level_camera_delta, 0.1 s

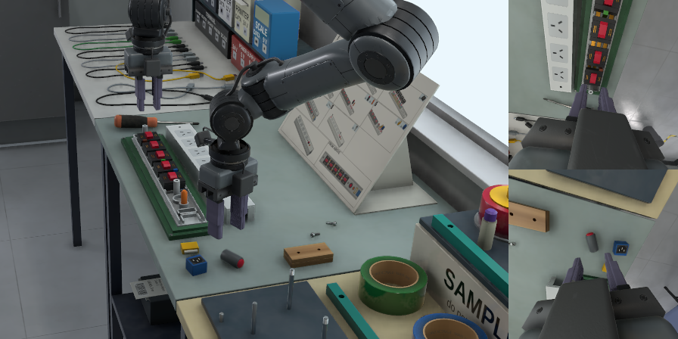R -12 715 1222, 0 100 -1, -71 0 -70, 42. L -198 666 1649, 0 100 0, -94 0 -33, 25. Base. Camera 786, 2 44 90, 100 -5 0

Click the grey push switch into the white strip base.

R503508495500495500500 L500500500 B500500500
